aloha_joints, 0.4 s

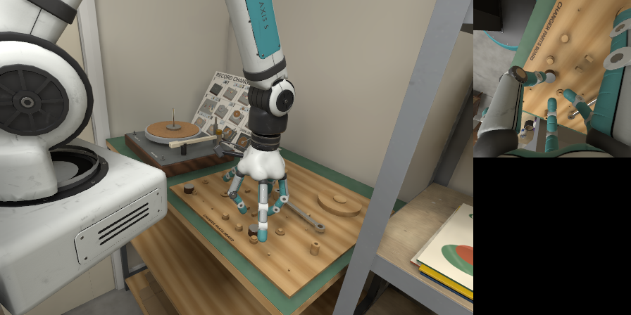R joints 24 20 134 1 26 16, 399 -150 82, 0 1 -100, 75 -66 0, 43, tips 0 -30 146, 113 -36 129, 17 24 146, -17 24 146, -113 -36 129. Torso joints 755. Base. Camera -91 -349 436, 81 43 -41, 50 -86 8
[0.424, 0.351, 2.337, 0.020, 0.454, 0.274, 0.27, 0.000, -0.030, 0.146, 0.113, -0.036, 0.129, 0.017, 0.024, 0.146, -0.017, 0.024, 0.146, -0.113, -0.036, 0.129, 0.755, 0.000, 0.000, 0.000]

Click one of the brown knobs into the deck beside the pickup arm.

[0.439, 0.437, 2.336, 0.000, 0.366, 0.253, 0.28, 0.000, -0.030, 0.146, 0.112, -0.037, 0.129, 0.017, 0.023, 0.146, -0.017, 0.024, 0.146, -0.112, -0.037, 0.130, 0.755, 0.000, 0.000, 0.000]
